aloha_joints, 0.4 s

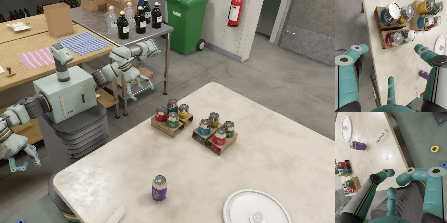R joints 109 74 -65 104 -113 110 -28, 475 -380 1154, 55 31 -77, -68 -37 -63, 10, tips 0 1 147, 17 10 108, -16 10 108. L joints 137 52 -86 134 -129 143 52, 363 277 1146, 49 27 -83, 73 40 56, 113, tips 0 65 147, 56 -32 147, -56 -32 147. Torso joints 276. Base. Camera 1303 -559 2012, -52 58 -63, 72 69 5
[2.384, 0.904, -1.497, 2.340, -2.256, 2.498, 0.900, 0.80, 0.000, 0.065, 0.147, 0.056, -0.032, 0.147, -0.056, -0.032, 0.147, 1.894, 1.283, -1.135, 1.814, -1.966, 1.919, -0.489, 0.07, 0.000, 0.001, 0.147, 0.017, 0.010, 0.108, -0.016, 0.010, 0.108, 0.276, 0.000, 0.000, 0.000]

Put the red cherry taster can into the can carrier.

done
